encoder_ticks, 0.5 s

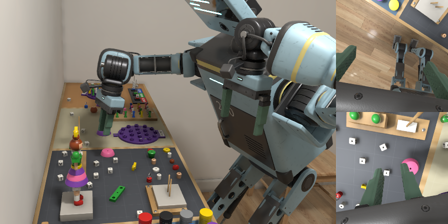R joints 110 38 -73 109 77 -98 63, 519 -162 116, 17 1 -98, 8 -100 0, 28. L joints 156 60 -88 132 126 -102 76, 321 244 280, 0 0 -100, 0 -100 0, 110. Torso joints 367. Base. Camera 876 809 576, -49 -80 -35, -86 50 8
3297,2481,1217,3288,2920,931,2763,28,3820,2736,1045,3554,3480,892,2913,110,367,0,0,2048

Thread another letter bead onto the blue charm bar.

3303,2267,1168,3048,2848,992,2700,28,3820,2736,1046,3553,3480,892,2913,110,366,0,0,2048
